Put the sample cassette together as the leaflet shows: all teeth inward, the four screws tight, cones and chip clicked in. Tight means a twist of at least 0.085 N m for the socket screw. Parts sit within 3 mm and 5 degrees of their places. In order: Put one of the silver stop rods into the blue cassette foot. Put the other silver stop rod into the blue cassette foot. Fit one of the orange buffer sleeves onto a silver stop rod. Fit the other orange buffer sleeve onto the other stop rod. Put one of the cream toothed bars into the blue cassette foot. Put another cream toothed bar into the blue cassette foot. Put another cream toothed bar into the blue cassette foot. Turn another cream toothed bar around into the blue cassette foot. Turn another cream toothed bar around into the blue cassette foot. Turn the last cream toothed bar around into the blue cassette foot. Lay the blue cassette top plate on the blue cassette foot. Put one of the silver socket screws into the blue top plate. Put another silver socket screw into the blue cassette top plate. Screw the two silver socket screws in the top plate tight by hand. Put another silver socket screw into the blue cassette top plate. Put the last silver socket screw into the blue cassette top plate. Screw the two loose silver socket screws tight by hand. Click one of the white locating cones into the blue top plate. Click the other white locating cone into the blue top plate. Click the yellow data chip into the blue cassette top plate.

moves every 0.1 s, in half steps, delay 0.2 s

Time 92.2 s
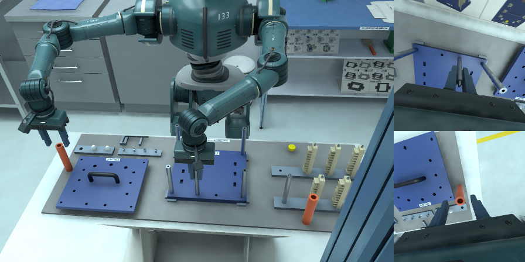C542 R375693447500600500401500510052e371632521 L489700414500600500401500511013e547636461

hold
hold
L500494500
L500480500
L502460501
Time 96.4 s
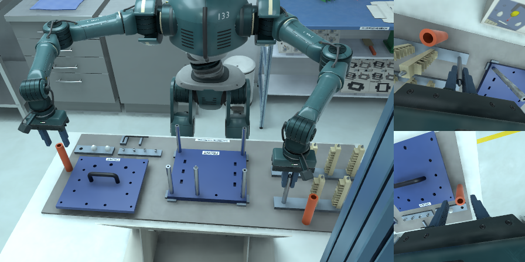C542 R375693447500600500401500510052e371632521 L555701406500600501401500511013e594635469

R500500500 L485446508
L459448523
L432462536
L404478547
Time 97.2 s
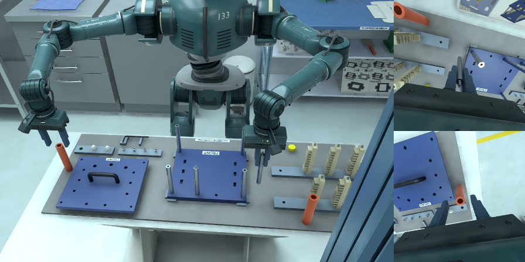C542 R375693447500600500401500510052e371632521 L533688416500600500401500510013e590628467

L396502480
L417502476
L439502482
L468504488
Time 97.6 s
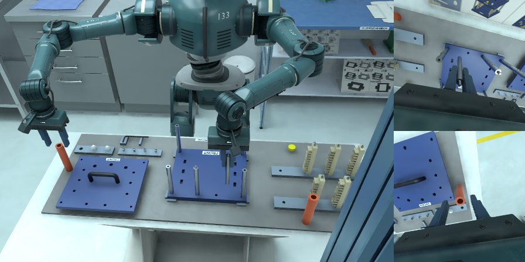C542 R375694446500600500401500510052e371632521 L510688415500600501401500510013e571629461

L487508494
hold
hold
hold
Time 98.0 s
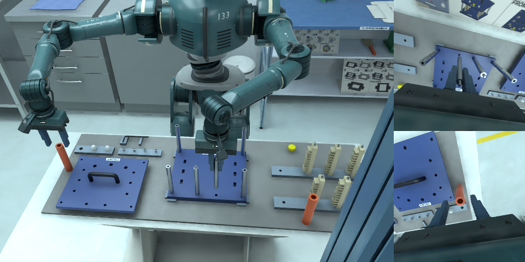C542 R375693446500600500401500510052e371632521 L503690413500600501401500510013e562630460

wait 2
L502516501
L502534501
L502542501
L498536499
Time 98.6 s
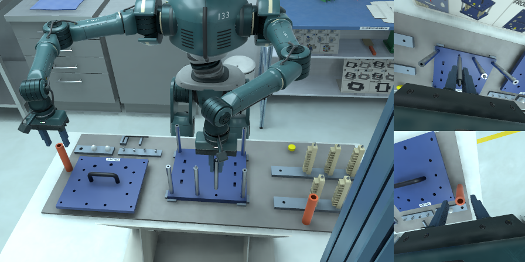C542 R375693447500600500401500510052e371632521 L504692413500600500401500510013e562630460

L498530499
L500524500
L500514500
hold
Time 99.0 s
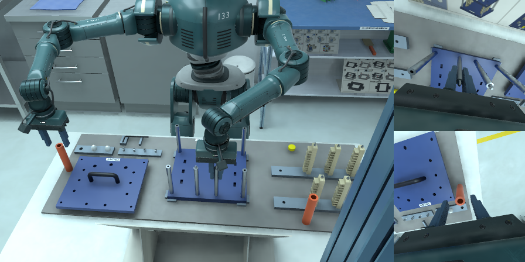C542 R375693447500600500401500510052e371632521 L503699413500600501401500511013e561634460

hold
R499516502
R498532506501498498500
R498546506
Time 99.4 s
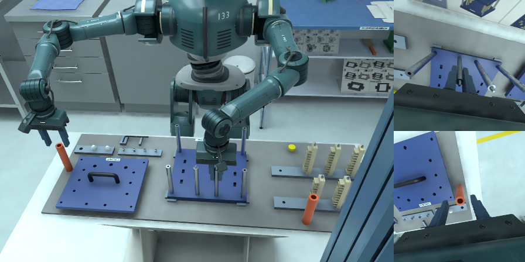C542 R375694447500600500401500510052e371632521 L503700413500600501401500510013e561635460

R499550502
R500544500
R500534500
R500520500
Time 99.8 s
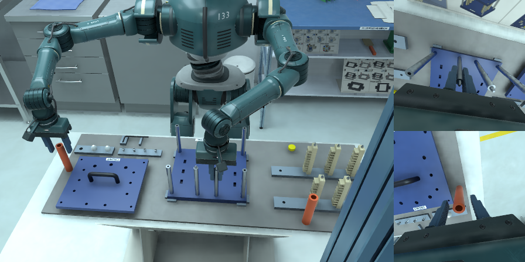C542 R375703447501600501400501509052e371634521 L503700413500600501401500510013e561635460

hold
hold
R500500500500500500460
R500500500500500500460
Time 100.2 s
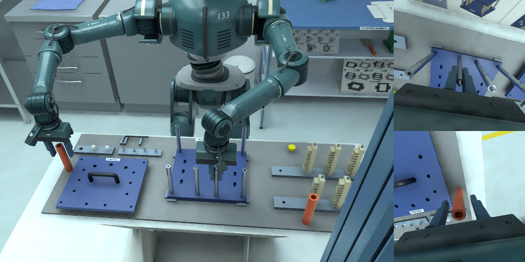C542 R375707448501600501400501509052e371636520 L503700413500600501401500511013e561635460

R500500500500500500460
R500500500500500500462
hold
hold
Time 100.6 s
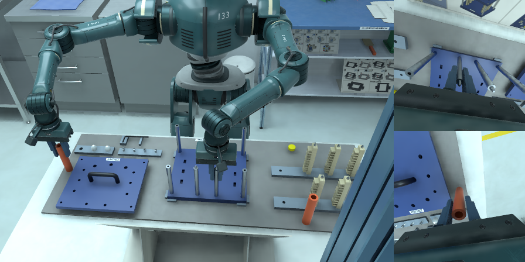C542 R375706448501600501400501509024e371636521 L503700413500600501401500511013e561635460

hold
hold
L501502498498500499518
hold
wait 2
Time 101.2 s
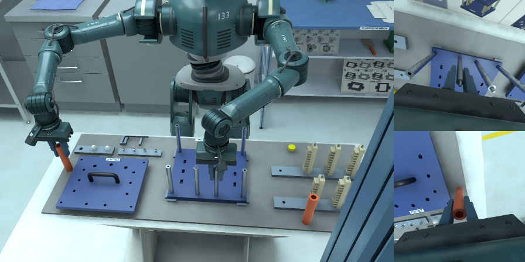C542 R375706448501600501400501509023e371636521 L504700413500600500401500510021e561635460

hold
hold
R500494500 L500492500
R500482500 L500478500
R504466498 L500456500
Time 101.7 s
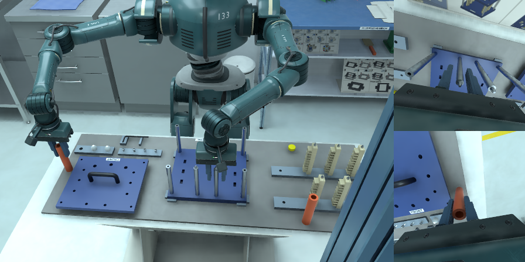C542 R375706448501600501400501509023e371636521 L504700413500600500401500511031e561635460

R513454498 L504436498
R534450495497500500500 L517424496502498501521
R563452491496500502500 L533420489502496501500
R591454486493500502500 L558438481500492500500
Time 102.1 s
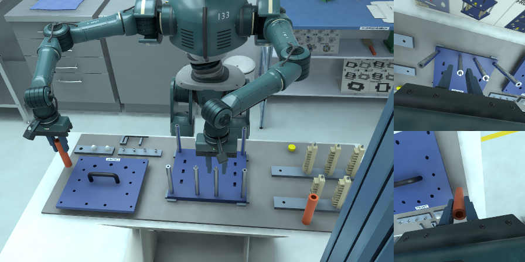C542 R377699447501600500400501509023e371634521 L504690412500600500401500510032e562631460

R611458482493500502500 L583468471500488500500e550480509
R620462480493500499500 L602496464500484500500e557494510
R625464481493500499500 L615510459500482500500e556500511
R623464482493500499500e526482451 L622518457500482500500e553510512
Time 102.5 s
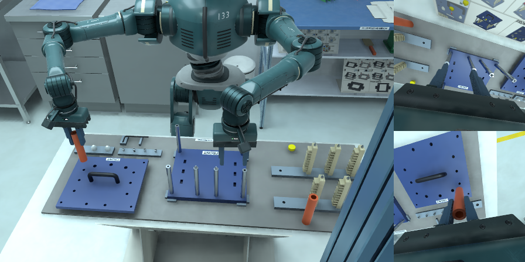C542 R396690444499600495400500509023e372632519 L518679408500600500400500503052e569625461

R622464481492500501500e533478444 L624520457500480500500
R622460478492500501500e541474437 L622524457500480500500
R622462475492500501500 L619528457500480500500
R621462470493500499500 L609526462501482498500
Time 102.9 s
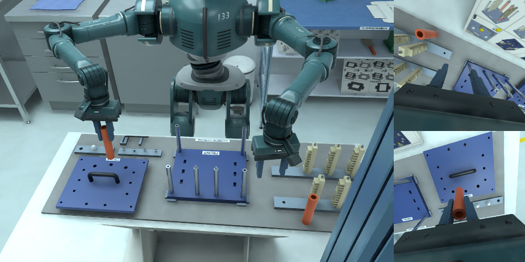C542 R422682440499599490400500509023e378628508 L543683399500600500401500489052e580626464

R621464467493500499500 L595522466500484497500
R618462464493500499500 L572524475498488499500
R618462461492498501500 L546530484
R616462457492498501500 L522530493
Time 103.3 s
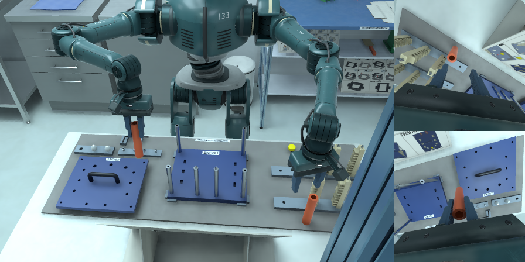C542 R448674434499599485400500510023e390624493 L565688391500600501403500477052e583630464

R614462456490500499500 L507522495
R606464459490500499500 L501512498
R597468464492500501500
R580474468494500500500
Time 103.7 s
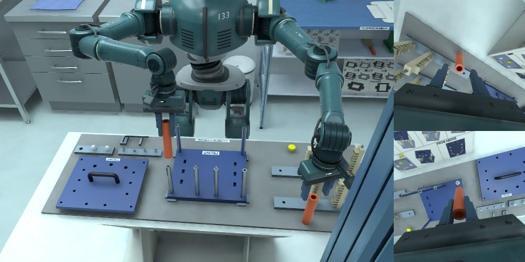C542 R472666425498598479400500509023e409619480 L569693389500600500403500476052e582633464

R563480475496500499500
R540490484
R519500493497500500500
R505506497
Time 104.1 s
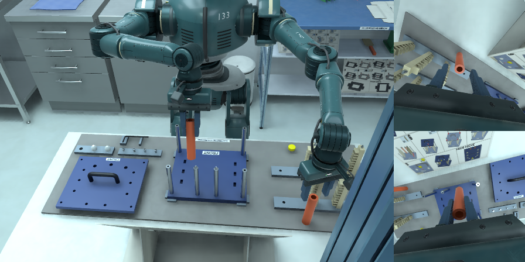C542 R488661419498597475400500509023e426616475 L570694390500600500403500476052e582633464

hold
hold
hold
hold
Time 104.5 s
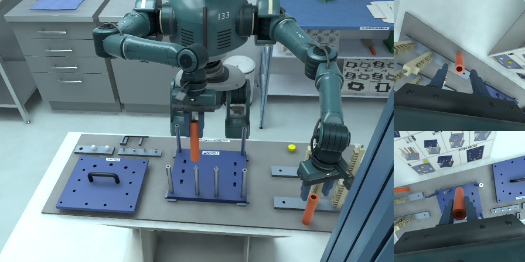C542 R489662418498597474400500509023e428616474 L569694390500600500403500476052e582633464

hold
R500514500
R500528503
R500534503
R500530500
R500524500
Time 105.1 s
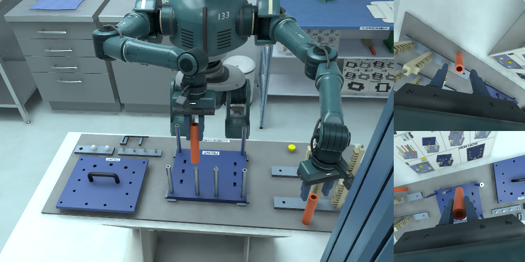C542 R489666419498597474400500509023e428618474 L569694390500600500403500476052e582633464

R500516500
R500510500
R500510500
R501508498
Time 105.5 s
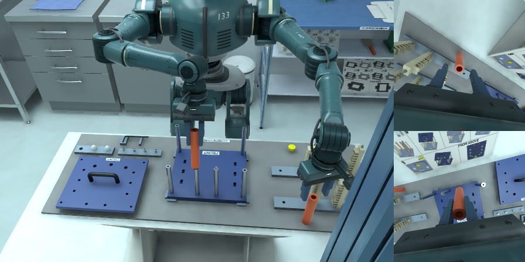C542 R489670419498597474400500509023e427620474 L569694390500600500403500476052e582633464

R500504497
R500502494503500500500
R499502492507500498500
R499500489515500497500
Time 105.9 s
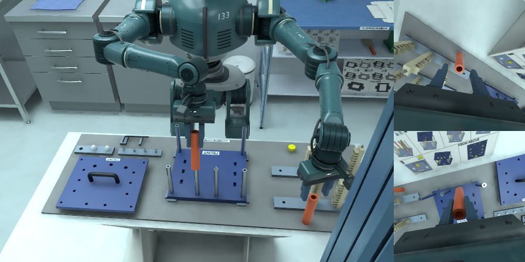C542 R489672418498597475400500509023e427621473 L569694390500600500403500476052e582633464

R498500487523500498500
R500502487524500500500
R500504487523500498500
hold
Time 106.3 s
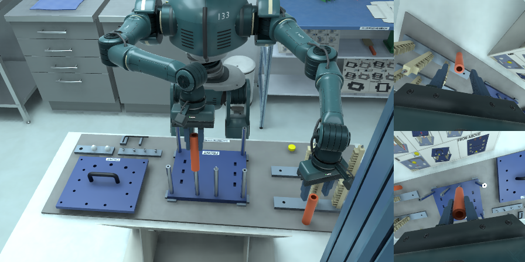C542 R489672416499599487400500510023e431622472 L569694390500600500403500476052e582633464

hold
hold
R500500500500500500500
hold
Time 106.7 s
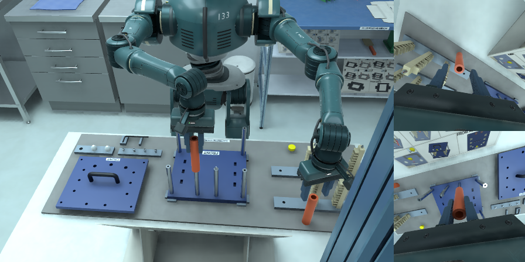C542 R489672415500600495400500509023e437623472 L569694390500600500403500476052e582633464

R500500500
R500502500
R500508497506500500500
R498518496508500499500
R498532496508500499500
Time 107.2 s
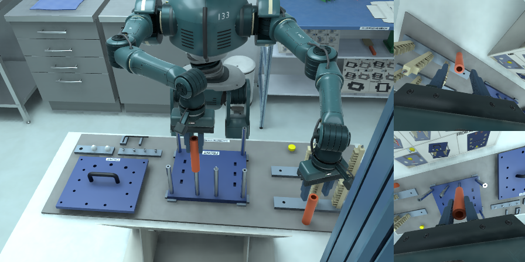C542 R489673414500600495400500509023e437623472 L569694390500600500403500476052e582633464

R500548497
R501566498
R500578500500500500500
R498580499
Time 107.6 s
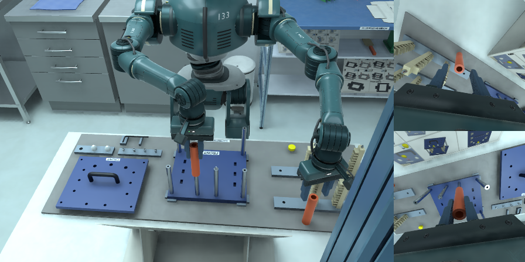C542 R488679414500600500400500509023e440627471 L569694390500600500403500476052e582633464

R498572499
R500558500
R500544500
R500530500
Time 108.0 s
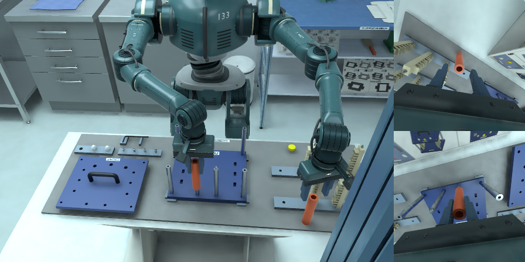C542 R488695414500600500400500509023e440635471 L569694390500600500403500476052e582633464

R500516500
R500506500
R500502500
hold
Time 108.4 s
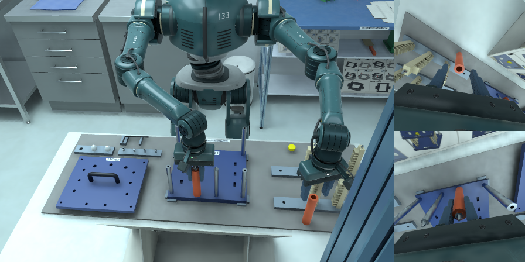C542 R488702414500600500400500509023e440639471 L569694390500600500403500476052e582633464

hold
L498516499
L500532497
L501548498
L501550498500498500500
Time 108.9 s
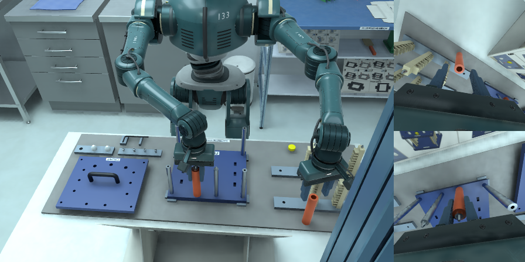C542 R488702414500600500400500509023e440639471 L569695390500600500403500476052e582634464

L500546500
L500532500
L500518500
L501508498
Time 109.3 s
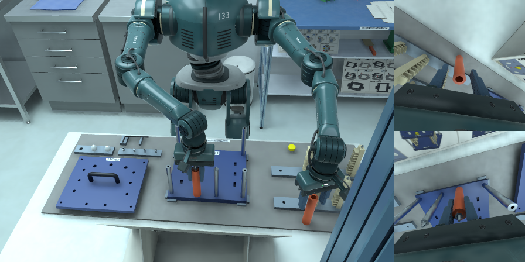C542 R488702414500600500400500509023e440639471 L569704390500600500403500475052e579639463

hold
hold
hold
L500500500500500500460
